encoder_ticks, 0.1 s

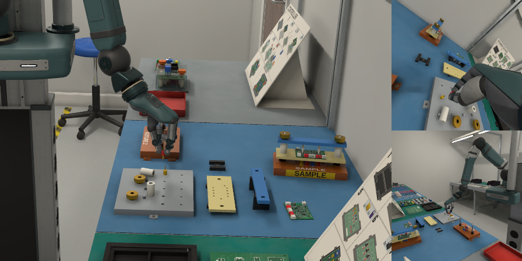R joints -57 40 125 -26 0, 320 428 81, 3 5 -100, 54 84 6, 0, tips 15 37 124, 16 56 126, 6 44 67. Torso joints 748. Base. Camera 1738 320 679, -93 12 -36, 11 99 4
1400,2508,3470,1751,2048,0,15,37,124,16,56,126,6,44,67,748,0,0,2048

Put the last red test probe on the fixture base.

1345,2441,3535,1753,2047,1,17,50,120,18,44,122,6,44,64,748,0,0,2048
